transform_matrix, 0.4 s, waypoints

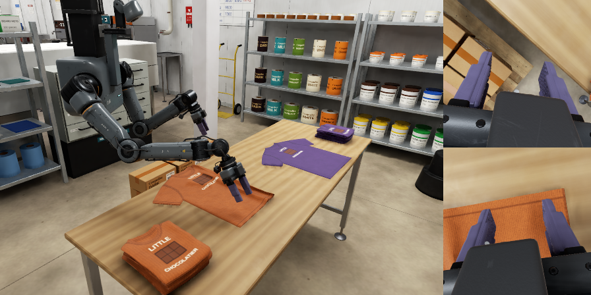R 744 -445 91, 48 -32 -82, -56 -83 0, 59. L 534 135 136, 43 -3 -90, -6 -100 1, 59. Base. Camera 691 -1452 730, -4 92 -40, 100 5 2
right matrix: 0.677 -0.561 0.476 0.744 -0.459 -0.827 -0.323 -0.445 0.575 0.000 -0.818 0.091; gripper: 0.059
left matrix: 0.901 -0.063 0.429 0.534 -0.055 -0.998 -0.032 0.135 0.431 0.005 -0.903 0.136; gripper: 0.059
base: 0.000 0.000 0.000

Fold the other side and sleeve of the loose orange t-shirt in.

right matrix: 0.670 -0.562 0.485 0.749 -0.453 -0.827 -0.333 -0.448 0.588 0.003 -0.809 0.079
left matrix: 0.860 -0.256 0.441 0.487 -0.225 -0.967 -0.123 -0.005 0.457 0.007 -0.889 0.114
